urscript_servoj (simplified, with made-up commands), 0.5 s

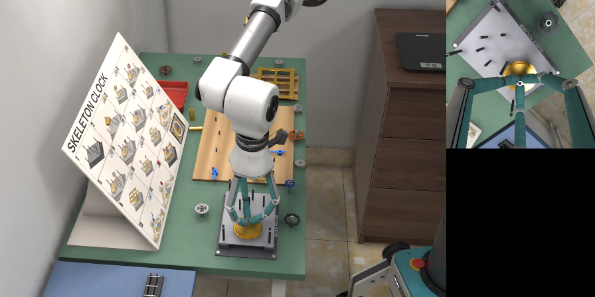R joints 101 1 -112 59 -74 75 140, 611 116 57, 2 -1 -100, -7 100 -1, 4, tips 0 -8 199, 6 3 199, -8 4 200. Torso joints 308. Base. Camera 770 931 946, -10 -76 -65, -99 15 -2
servoj([1.7620, 0.0205, -1.9533, 1.0213, -1.2860, 1.3148, 2.4437])
rq_move(250)
set_thumb([0.000, -0.008, 0.199])
set_index([0.006, 0.003, 0.199])
set_middle([-0.008, 0.004, 0.200])
set_torso([0.308])
set_base([0.000, 0.000, 0.0000])

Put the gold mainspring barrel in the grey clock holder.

servoj([1.7646, 0.0206, -1.9514, 1.0195, -1.2840, 1.3179, 2.4419])
rq_move(244)
set_thumb([0.000, -0.011, 0.200])
set_index([0.009, 0.005, 0.199])
set_middle([-0.011, 0.005, 0.200])
set_base([0.000, 0.000, 0.0001])
